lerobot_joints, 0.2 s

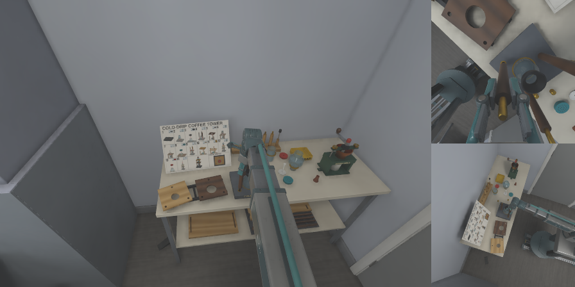R joints 6 91 77 82 5 -88 -56, 680 -47 194, 7 8 -99, 77 -64 0, 21. Torso joints 701. Camera 40 160 921, 76 -9 -64, -11 -99 0
{"j1.pos": 6.1, "j2.pos": 90.9, "j3.pos": 77.0, "j4.pos": 82.0, "j5.pos": 5.0, "j6.pos": -87.6, "j7.pos": -56.1, "grip.pos": 21, "t1.pos": 700.9}

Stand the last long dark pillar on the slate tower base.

{"j1.pos": 6.1, "j2.pos": 90.6, "j3.pos": 77.0, "j4.pos": 82.0, "j5.pos": 5.0, "j6.pos": -87.3, "j7.pos": -56.1, "grip.pos": 11, "t1.pos": 700.9}
